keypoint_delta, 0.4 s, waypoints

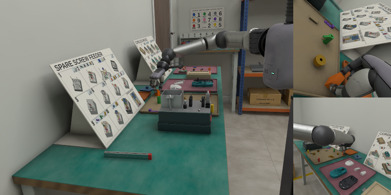R 33 338 1169, -8 99 -9, -67 -12 -74, 10, tips 13 23 104, 13 53 105, 5 37 59, -8 34 53. Base. Camera 369, -2 30 95, 100 6 0

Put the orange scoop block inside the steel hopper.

R500493499494500495507502509t501507498i501493498m500500496r500501497 B500500500
